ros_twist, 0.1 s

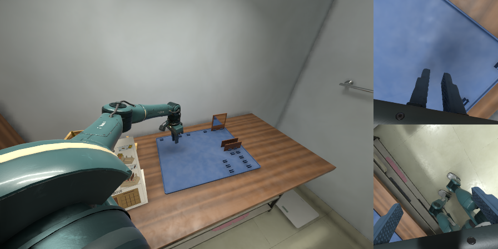R 369 -277 421, -1 -1 -100, -76 -65 1, 110. L 523 506 96, 0 0 -100, 23 97 0, 20. Base. Head 40 34. Camera 96 58 623, 64 53 -56, 64 -77 0

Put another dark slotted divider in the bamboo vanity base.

right_twist: {linear: {x: 0.000, y: 0.000, z: 0.000}, angular: {x: 0.00, y: 0.00, z: 0.00}}
right_gripper: {position: 0.110}
left_twist: {linear: {x: 0.000, y: 0.000, z: 0.000}, angular: {x: 0.00, y: 0.00, z: 0.00}}
left_gripper: {position: 0.020}
cmd_vel: {linear: {x: 0.088, y: -0.080}, angular: {z: -0.34}}
head: {pan: 0.00, tilt: 0.00}
